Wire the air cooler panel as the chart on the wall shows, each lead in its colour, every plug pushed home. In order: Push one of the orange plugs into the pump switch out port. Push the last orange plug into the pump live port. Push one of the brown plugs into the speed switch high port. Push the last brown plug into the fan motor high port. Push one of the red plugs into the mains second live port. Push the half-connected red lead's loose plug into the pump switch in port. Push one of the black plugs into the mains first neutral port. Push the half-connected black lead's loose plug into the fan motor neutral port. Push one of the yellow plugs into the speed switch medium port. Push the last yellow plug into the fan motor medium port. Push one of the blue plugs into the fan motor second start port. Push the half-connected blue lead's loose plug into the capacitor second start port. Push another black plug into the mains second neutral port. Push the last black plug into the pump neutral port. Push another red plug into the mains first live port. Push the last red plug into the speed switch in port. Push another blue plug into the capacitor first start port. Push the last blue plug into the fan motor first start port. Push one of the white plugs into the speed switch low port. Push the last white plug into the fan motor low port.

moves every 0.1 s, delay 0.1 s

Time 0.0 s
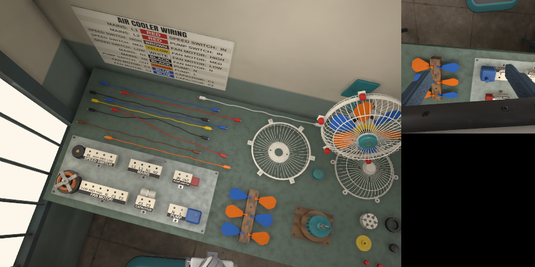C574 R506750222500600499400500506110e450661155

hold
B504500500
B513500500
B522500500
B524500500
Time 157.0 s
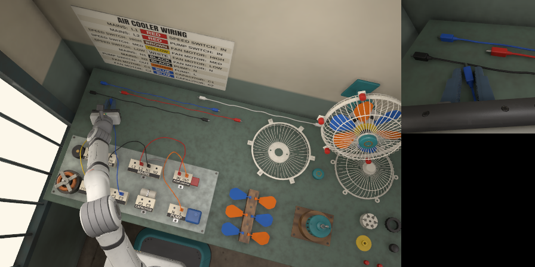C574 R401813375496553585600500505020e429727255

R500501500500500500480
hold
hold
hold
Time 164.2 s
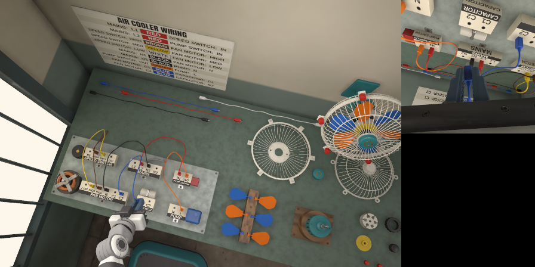C574 R446780268514578561402520497011e453698148

R505519487497514511500
R503522490496513511500
R502524494495512510500
R501525499496508506500
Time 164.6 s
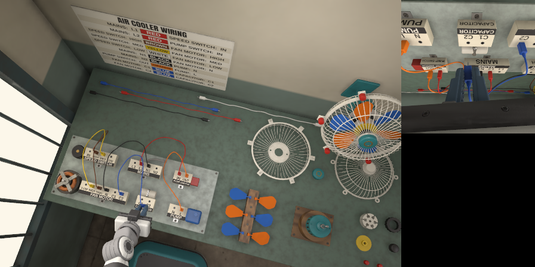C574 R448788263513582555401505516011e452698149

R500524500
R499516500
R500506500501500500500
R500500500
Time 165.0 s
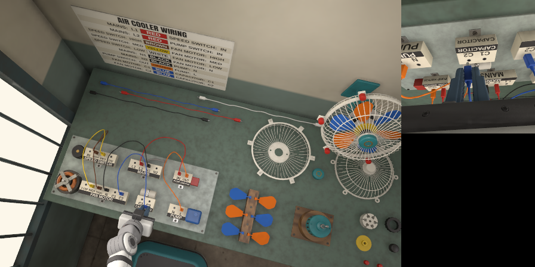C574 R449797263513585551403500523011e451697155

hold
R500501500
R499506501
R499512501
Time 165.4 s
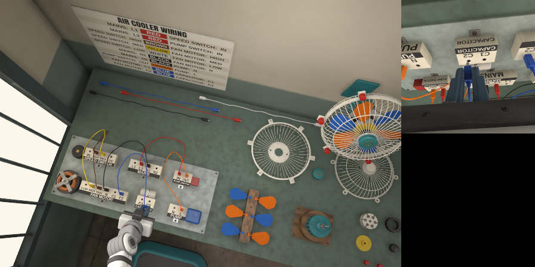C574 R449797263513585552403500524011e451697155

R500512505
R502507508
R503503511
R503501512
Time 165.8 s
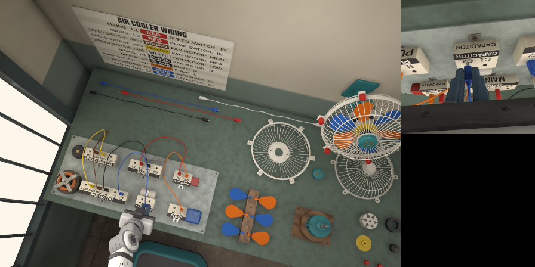C574 R449801264513585552403500524011e450696160

R503501509
R502502505
R501505502
R500509501
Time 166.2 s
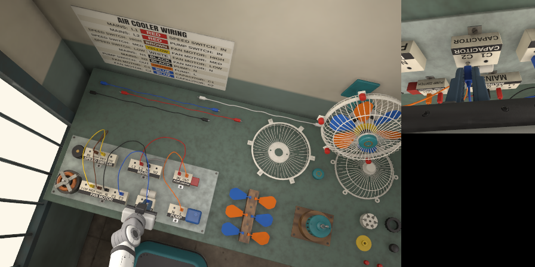C574 R450802268513585552403500523011e450696164

R500512500
R500513500
R500512500
hold
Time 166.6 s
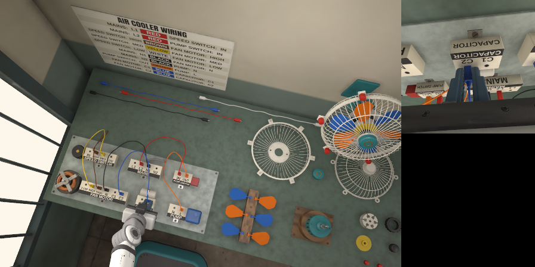C574 R450804268513584553403500523011e450696166

hold
R500505500
R500501500
R500500500
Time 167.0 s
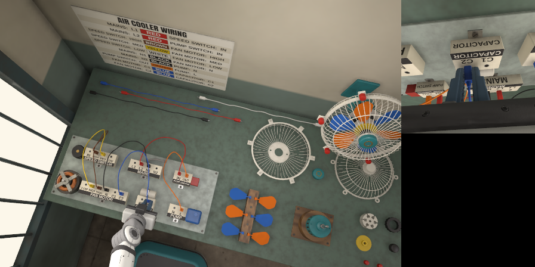C574 R450804268513584553403500523011e450696166

R500499500
hold
hold
R500499500500500500510
